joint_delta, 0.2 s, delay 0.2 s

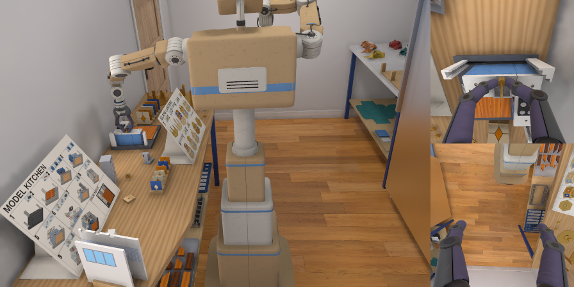R joints 115 10 -101 90 -84 25 79, 392 -119 398, 0 0 -100, 0 100 0, 126, tips 0 -74 146, 0 74 147. L joints 30 78 -60 60 -57 6 -18, 237 662 112, 4 0 -100, -3 100 0, 10, tips 0 13 146, 0 -14 147. Torso joints 753. Base. Camera -1454 -16 959, 87 10 -49, 7 -100 -7

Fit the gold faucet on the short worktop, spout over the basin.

Ri500500500 L500500500500500500500509t500504500i500496500
